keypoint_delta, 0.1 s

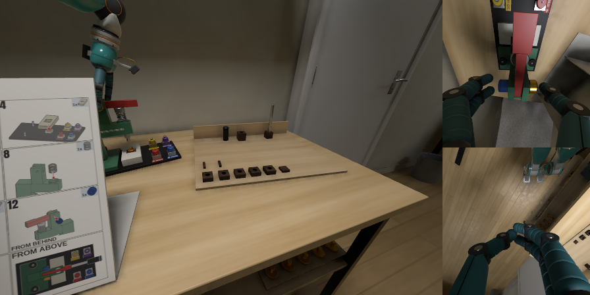R 352 -68 -76, 0 100 0, -80 -1 60, 0, tips 0 -7 145, 12 3 146, -12 3 146. L -348 69 439, -30 94 -17, 48 0 -88, 76, tips 0 48 146, 12 -46 147, -12 -45 147. Base. Head 37 26. Camera 269, 0 44 90, 100 0 0

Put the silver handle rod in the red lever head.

R500500500t500501500i500499499m500499500 L507478503502499497498499504t500501500i500501499m500499500 B500500500
